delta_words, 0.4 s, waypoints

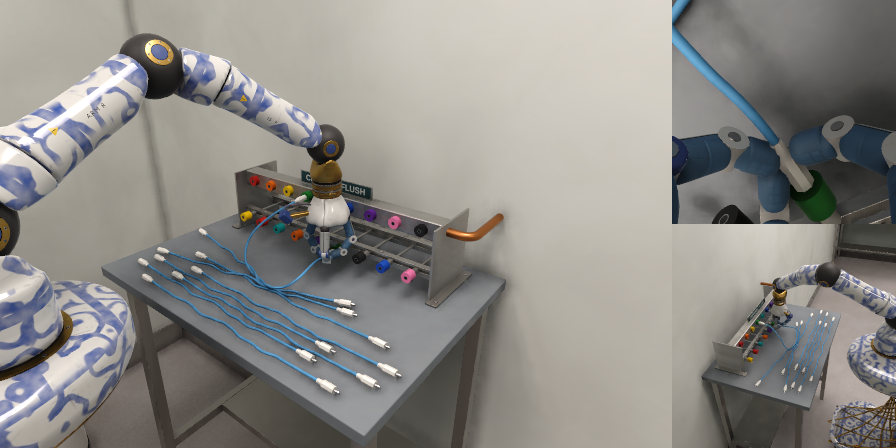R -15 469 869, 2 100 3, 16 -3 99, 7, tips 0 -11 130, 15 4 132, -8 -2 130. Base. Camera 511, 0 41 91, 100 0 0

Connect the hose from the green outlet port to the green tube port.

R right 4 up 1 away 6 tipaway 0 close 7t500512492i477492483m517497487 B500500500
